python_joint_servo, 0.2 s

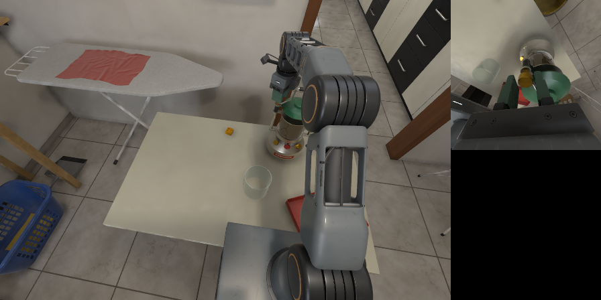R joints -7 44 65 0 71 -50, 628 67 294, -1 -1 -100, 84 -55 0, 31. Torso joints 576. Base. Camera 10 177 812, 56 8 -83, 15 -99 0
arm.servo_j([-0.120, 0.772, 1.137, -0.004, 1.242, -0.871])
arm.gripper.move(0.031)
torso.move(0.576)
base.move(0.000, 0.000, 0.000)

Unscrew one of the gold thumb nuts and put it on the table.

arm.servo_j([-0.117, 0.772, 1.137, 0.002, 1.242, -0.369])
